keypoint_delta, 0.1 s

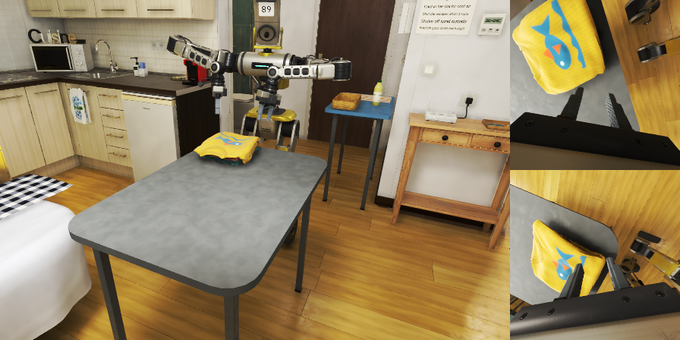R -180 377 1540, -1 97 -23, -17 22 96, 43. L 49 378 1435, -20 97 -13, 84 24 49, 43. Base. Camera 545, 1 41 91, 100 -2 0

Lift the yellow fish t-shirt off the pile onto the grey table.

R511513505491495487509502496 L498513512490500505495493484 B500500500
